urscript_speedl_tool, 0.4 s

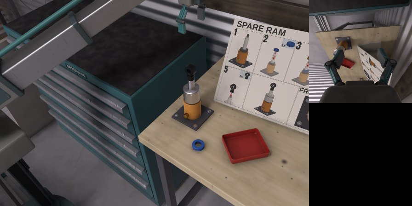R 61 498 859, 0 100 0, 70 0 72, 89. Base. Camera 1646, -9 70 71, 99 13 0

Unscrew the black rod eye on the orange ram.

speedl(in_tool([-0.046, -0.055, 0.003, 0.00, 0.00, 0.65]), a=5)
rq_move(110)
set_base([0.000, 0.000, 0.000])
